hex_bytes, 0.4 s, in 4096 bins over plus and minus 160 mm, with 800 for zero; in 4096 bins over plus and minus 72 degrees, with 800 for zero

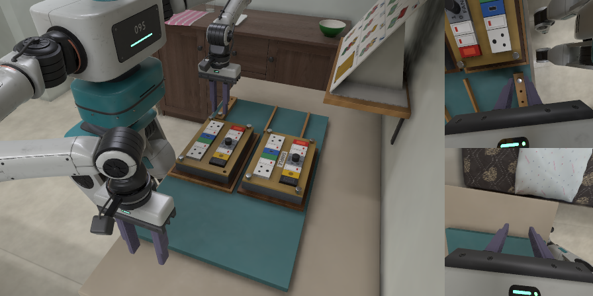R -149 558 349, 0 100 0, -93 0 37, 56. L -10 593 924, 0 100 0, -93 0 37, 29. Base. Camera 658, 0 64 77, 100 0 0

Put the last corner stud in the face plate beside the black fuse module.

8008008008008008009078028008BE800800800C5B800800800
